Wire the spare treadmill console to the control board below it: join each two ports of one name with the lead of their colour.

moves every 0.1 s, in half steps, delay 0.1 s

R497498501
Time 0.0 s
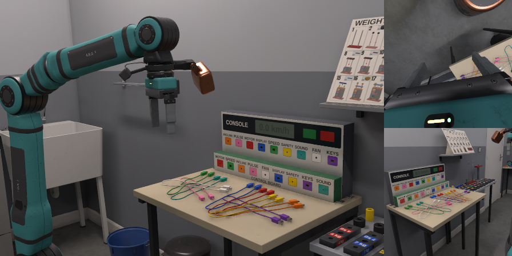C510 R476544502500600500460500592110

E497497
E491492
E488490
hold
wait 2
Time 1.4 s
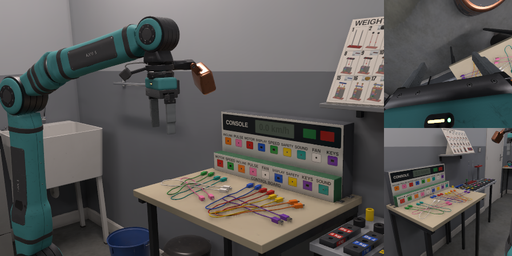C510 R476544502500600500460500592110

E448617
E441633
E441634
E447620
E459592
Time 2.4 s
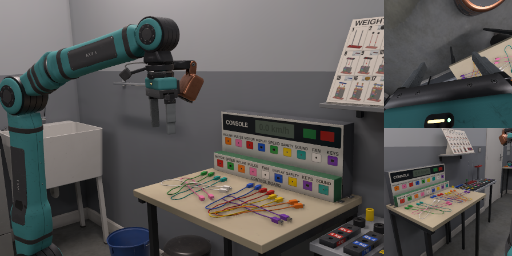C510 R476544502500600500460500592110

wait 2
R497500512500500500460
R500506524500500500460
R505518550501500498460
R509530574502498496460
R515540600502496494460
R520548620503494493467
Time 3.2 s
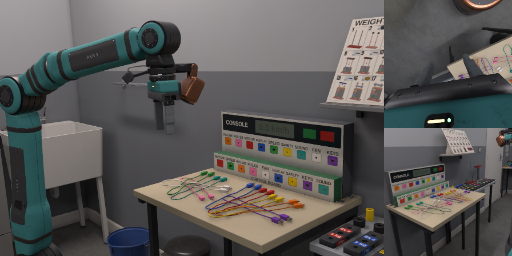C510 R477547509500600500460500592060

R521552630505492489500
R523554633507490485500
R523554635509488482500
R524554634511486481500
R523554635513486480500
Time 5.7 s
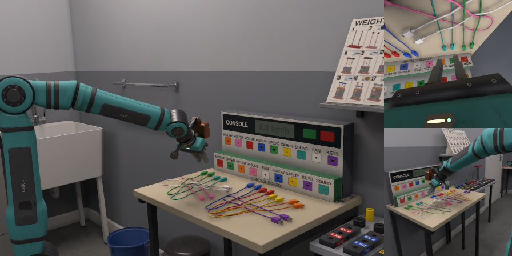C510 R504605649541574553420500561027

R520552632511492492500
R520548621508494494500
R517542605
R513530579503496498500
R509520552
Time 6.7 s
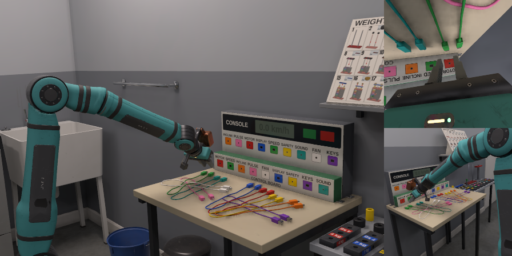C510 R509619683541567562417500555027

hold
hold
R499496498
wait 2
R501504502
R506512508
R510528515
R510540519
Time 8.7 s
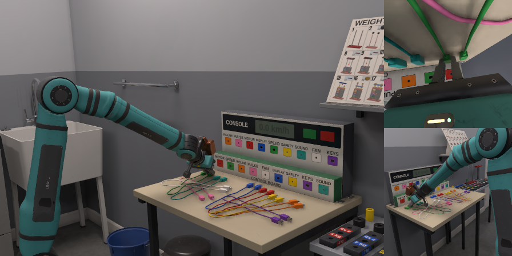C510 R512629686541567562417500555015

R497494499
R497482499
R497468499
R499456498
R500452500
R500464500
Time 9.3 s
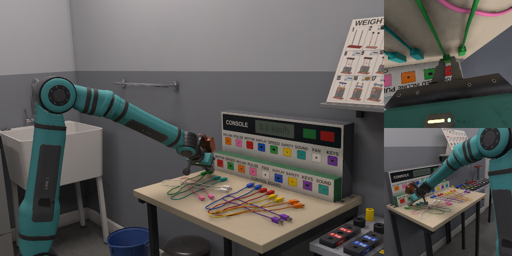C510 R511625686541567562417500555015

hold
R499492498
hold
hold
R506496491500504500500
R514496486500510500500
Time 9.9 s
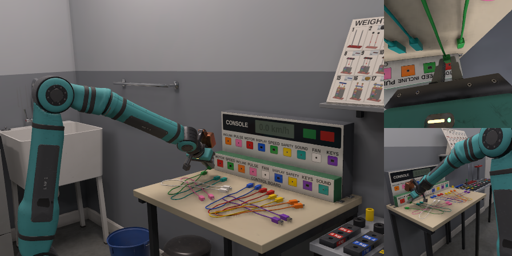C510 R512621686541567562417500555015

R529496478500520500500
R541496474500532500500
R549496476500538500500
R553494483502538499500
R550494492500528497500
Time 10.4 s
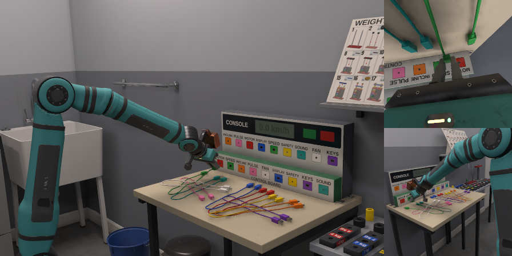C510 R518621682550567555426500568015

R542496499
R530496503500508500500
R517496504
hold
hold
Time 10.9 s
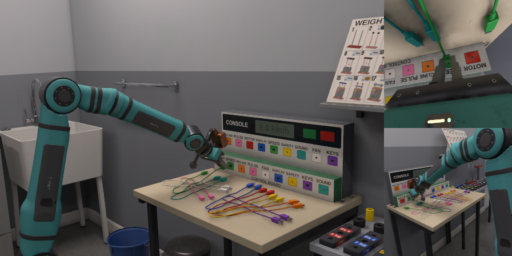C510 R526620682557567548436500577015

hold
hold
R505498504
R512500507
R515500510
R515498510
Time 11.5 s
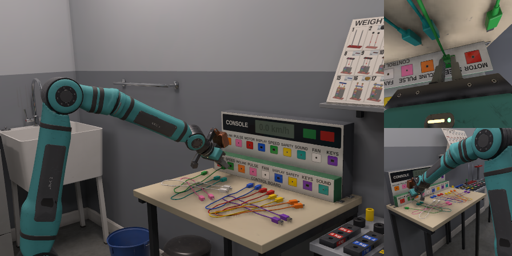C510 R528621683557567548436500577015

R514496512
R515496513501500498500
R518500515503500497500
R521502518502500494500
R518502515
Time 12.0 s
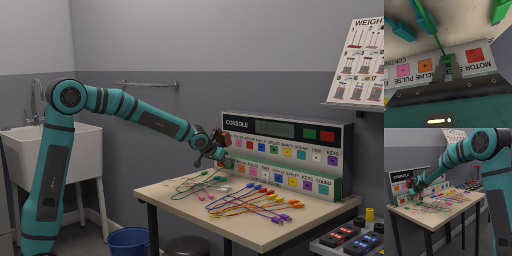C510 R531621685557567548436500577015

R515502513504500495500
R503500503501500498500
R497498497500500500500
R495498496
hold
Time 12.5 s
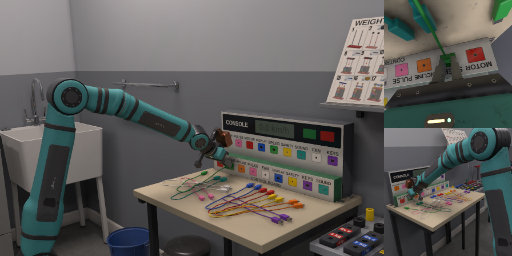C510 R531621686557566548436500577015

hold
R497498497499500502500
hold
hold
hold
hold
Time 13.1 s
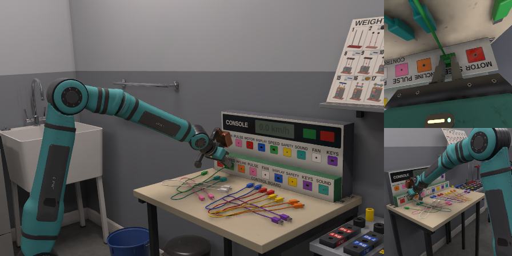C510 R531621686557567548436500577015

R495498496500500500512
hold
hold
hold
R497492497
R492484494
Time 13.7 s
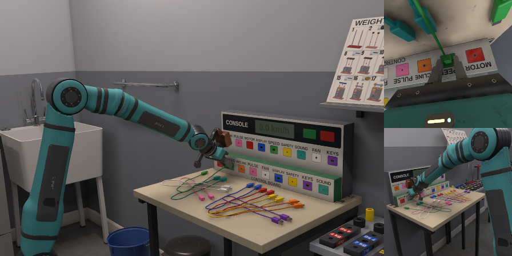C510 R531621686557567548436500577027

R486470486
R481456473
R486448454
R504452430
R524466408
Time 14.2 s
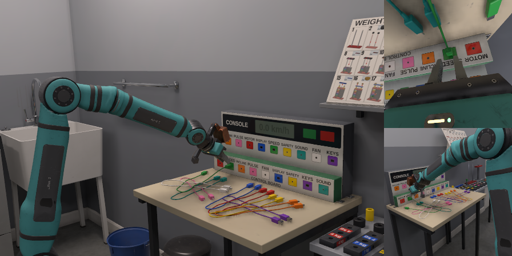C510 R528614680558567548436500577027

R544478391500502500500
R553490383
R560498378
R559508378500502500500
R562514378
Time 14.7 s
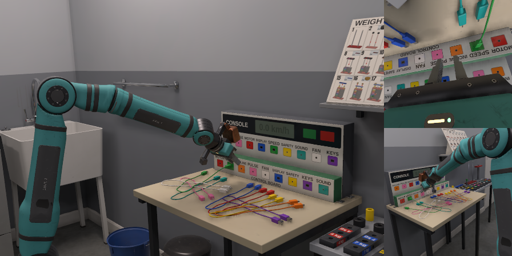C510 R538611658558567547436500577027

R561518379
R559522380500502500500
R556524388
R550526401
R537520422498502499500
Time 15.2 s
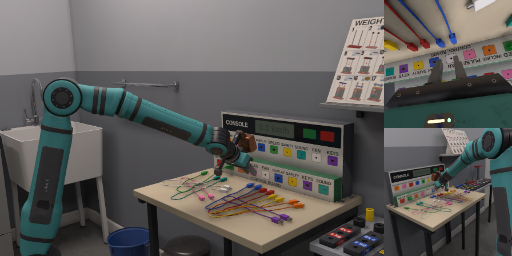C510 R551615633558567547437499578027

R524514445
R514508467
R507502485
hold
hold
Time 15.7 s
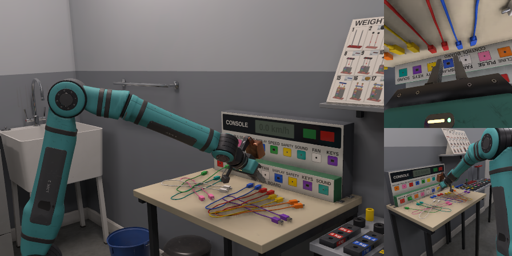C510 R556618623558567547438500578027

hold
hold
hold
hold
R496496502
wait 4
R503504505
R509514507
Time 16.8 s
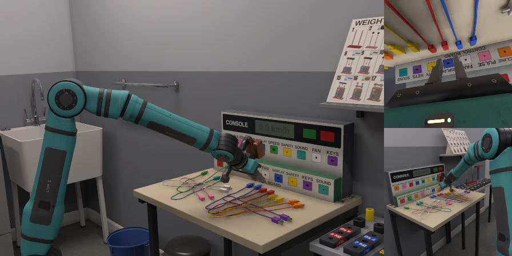C510 R556618623558567546438500578027

R516530512500502500500
R519542515
R514544514499502502500
R508540509
R502526504
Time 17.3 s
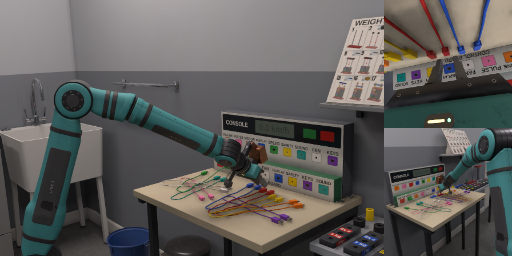C510 R559625626559567546439500579027

R499514502
hold
R497502500
hold
R498498499500500500473
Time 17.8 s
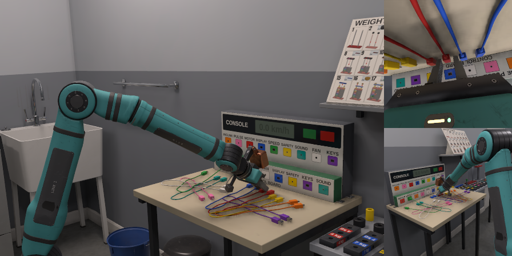C510 R560629626558567545439500579027

hold
hold
R499498502
R499490502
R499476502
R497462500
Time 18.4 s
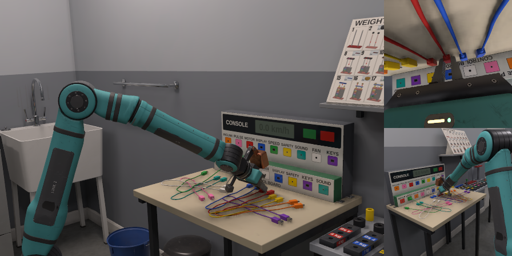C510 R560629626558567545439500579015

R497452500
R497456500
R497470500
hold
hold
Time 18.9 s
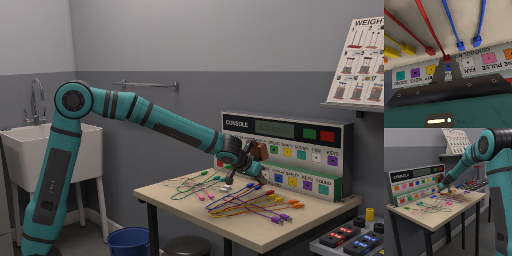C510 R560621626558567545439500579015

hold
R492490507
R486482515
R473466532
R462452549
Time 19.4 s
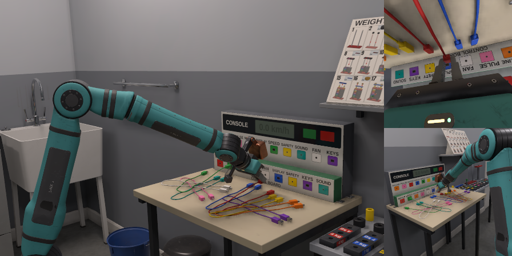C510 R558619627558567545439500579015

R448436566
R437424578
R430422587
R426426592501498498500
R422436597
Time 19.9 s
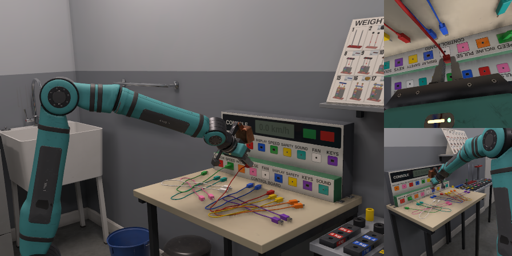C510 R547606642558567545439500579015

R417446600
R413464605502498501500
R412482606
R413508604
R414528600500498500500
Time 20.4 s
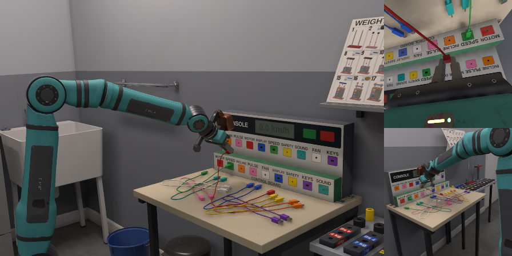C510 R530598664558567546438500579015

R416548597
R421560593500496500500
R432568592
R447570585
R475568572
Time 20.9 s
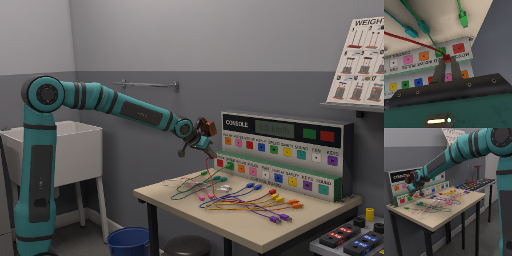C510 R514610684558567546437500578015

R503560557
R521542541
R527526527
R520508516
R512500510
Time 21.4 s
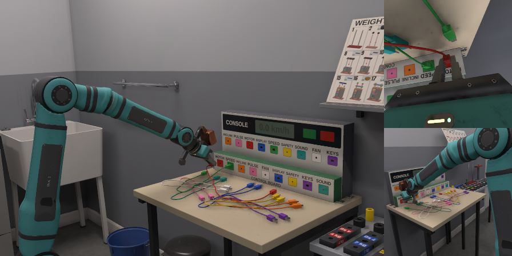C510 R515620695557567547437500577015

R506496505
hold
hold
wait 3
R500498497
hold
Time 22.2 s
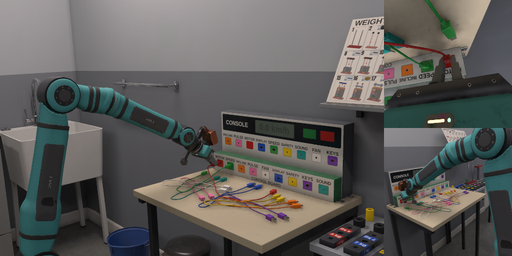C510 R516620696557567547437500577015

hold
R500498497
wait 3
R505498504
R511498506
R515498510
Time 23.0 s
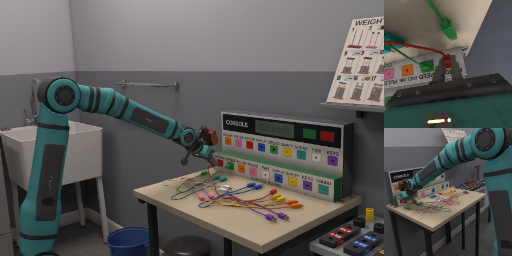C510 R517620696557567547437500577015

R515498510
R514496511
R514496511501500498500
R517498514503500497500
R517500514504500495500
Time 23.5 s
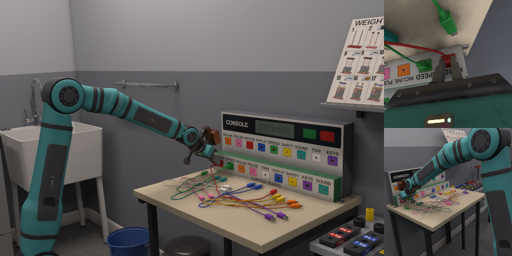C510 R520621698557568547436500577015

R515500513
hold
R503498503501500498500
R497498497500500500500
R495496496
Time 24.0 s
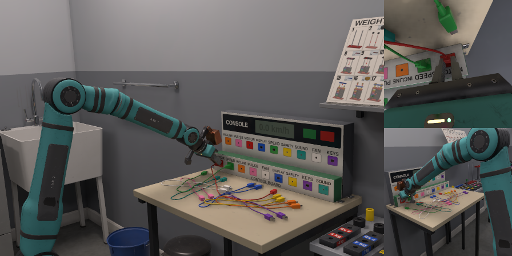C510 R521621699557567547436500577015

hold
hold
hold
R497496497500500500512
hold
hold
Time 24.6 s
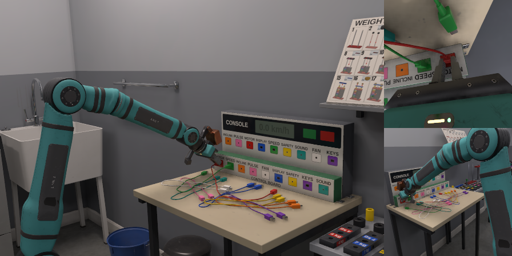C510 R521621699557567547436500577021

R498498496
R497494495
R494486492
R486472486
R481456476
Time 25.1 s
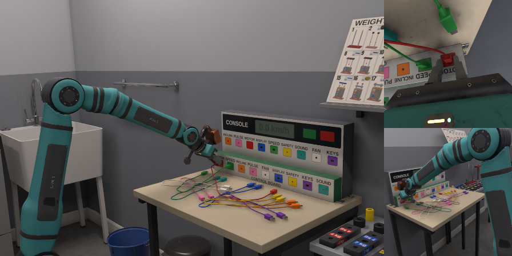C510 R520620698557567547436500577027

R486448457500502500500
R501452436
R524464414500502500500
R544478399500504500500
R557490389
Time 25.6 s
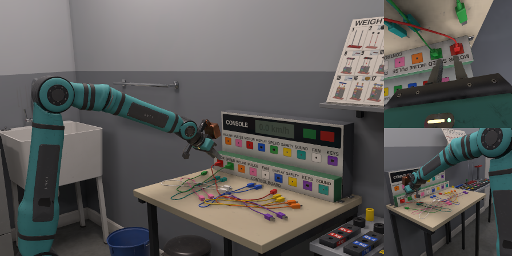C510 R520611686558567546437500578027

R563498384500506500500
R565506383
R564512383501506498500
R564518385
R562524386500506497500
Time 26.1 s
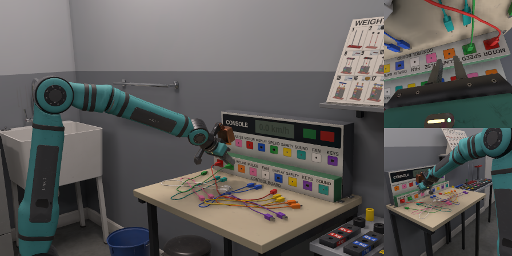C510 R533612663559567545440499580027

R559526395
R552526407500504500500
R540520425
R526514447500502500500
R515506469
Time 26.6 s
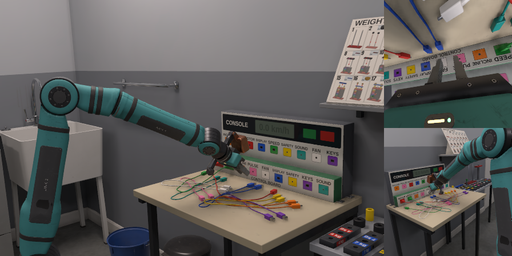C510 R545618643560567544442499581027

hold
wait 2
R498498499
hold
R500500500
R503504502
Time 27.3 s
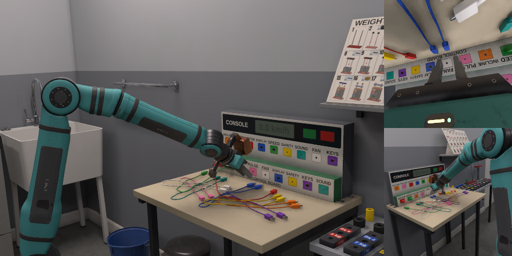C510 R546618640561567543442500581027

R507514507
R515528513500498500500
R518540516500496500500
R516544512
R510540507
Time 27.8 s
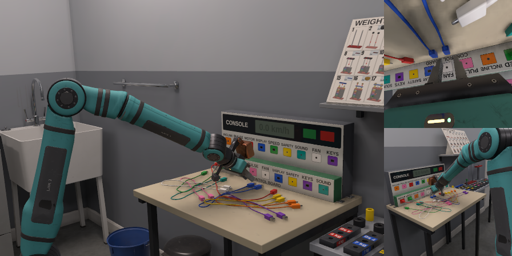C510 R549624642560567544441500581027

R502526504
R499514502
hold
hold
hold
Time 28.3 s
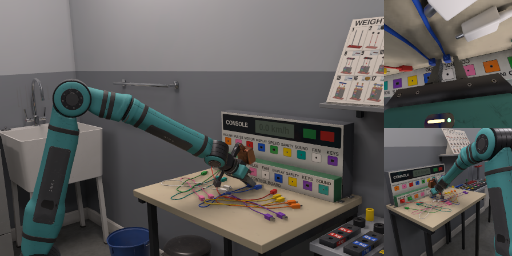C510 R550629643560567544441500580027

R498498499500500500473
hold
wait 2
R499496502
R499484502
R497470500
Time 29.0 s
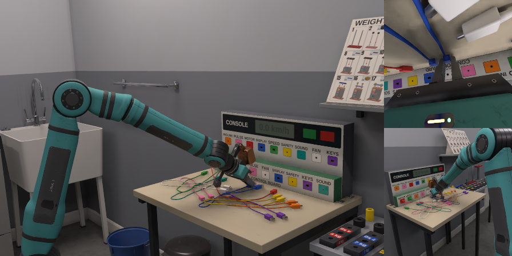C510 R550629643560567544441500580015

R498456499
R498450499
R498462499
hold
hold
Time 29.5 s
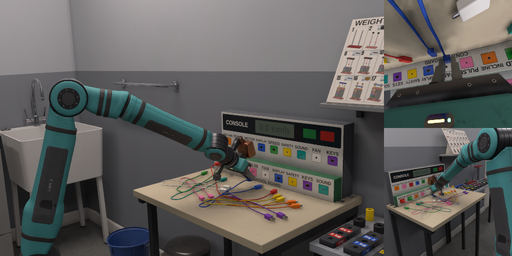C510 R550622643560567544441500580015

hold
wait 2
R499496502
R498496503
hold
hold
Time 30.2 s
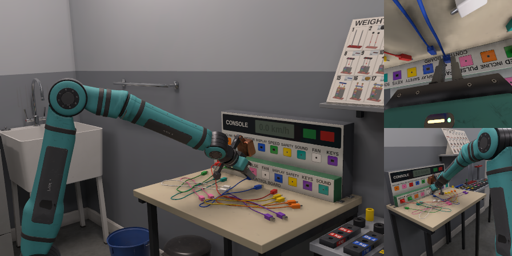C510 R550621643560567544441500580015

hold
R502492494
R508484486
R517468470500498500500
R527458457
R538454436500496500500
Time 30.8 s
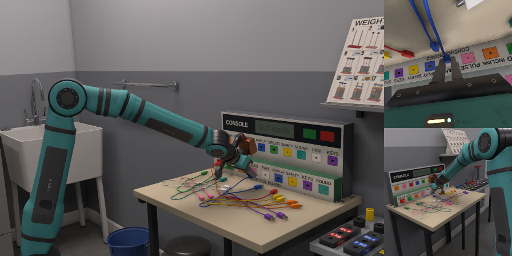C510 R552618640559567545440500580015

R546462425498494499500
R550486428
R550512445500496500500
R547534479500496500500
R545542505
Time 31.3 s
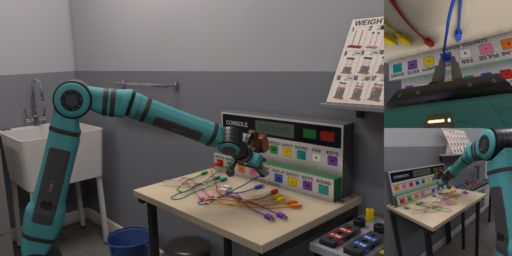C510 R562615627558567546438500578015

R536534522
R527520524
R516504518
R510498510
R503498505
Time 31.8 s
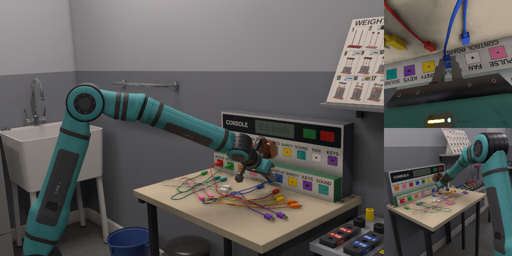C510 R569621630557567547437500577015

hold
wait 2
R505496504
R511496509
R515496513
R514498514
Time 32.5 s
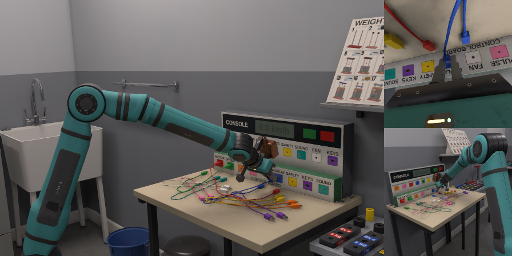C510 R570621631557567547437500577015

R514496514
R516498515
R517498517503500497500
R520500519504500495500
hold
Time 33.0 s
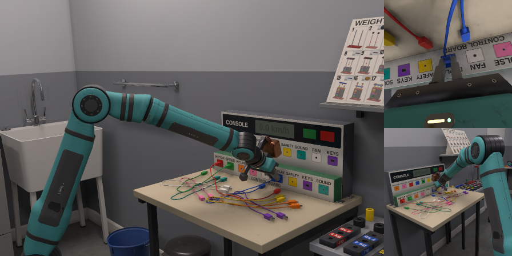C510 R573621634557567547437500577015

hold
R503498503500500497500
R497496497498500499500
R495496496
hold
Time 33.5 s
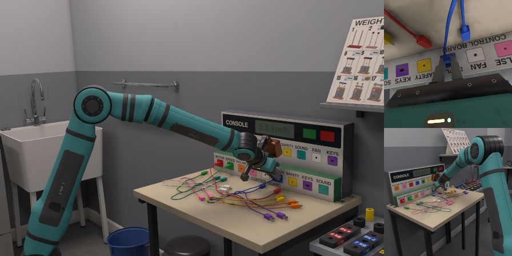C510 R574621634557567547436500577015

hold
R496496499499500502512
hold
hold
hold
